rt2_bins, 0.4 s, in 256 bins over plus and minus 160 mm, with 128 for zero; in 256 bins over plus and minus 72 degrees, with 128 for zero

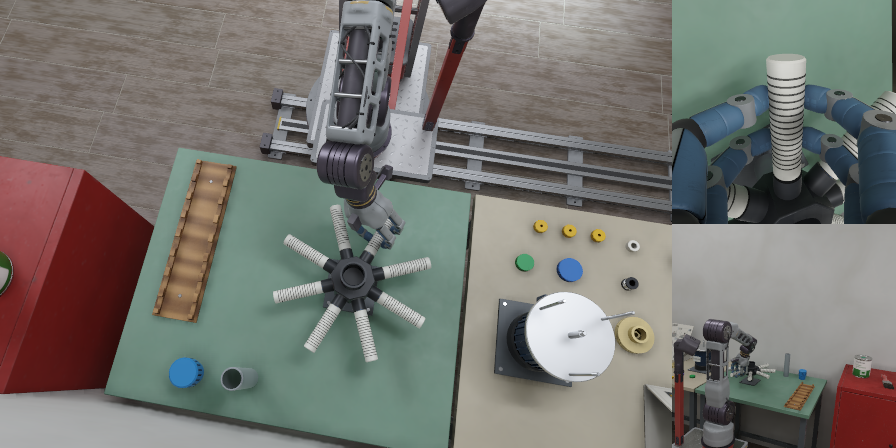R 665 89 845, 15 34 -93, 34 86 37, 17, tips 19 -14 144, 18 18 145, -18 18 146, -18 -15 145. Base. Camera 963 46 1804, -30 -5 -95, -17 99 0

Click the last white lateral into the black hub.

0 136 125 128 128 128 128 251 127 128 129 128 128 127 128 128 128 128 128 129 128 128 128
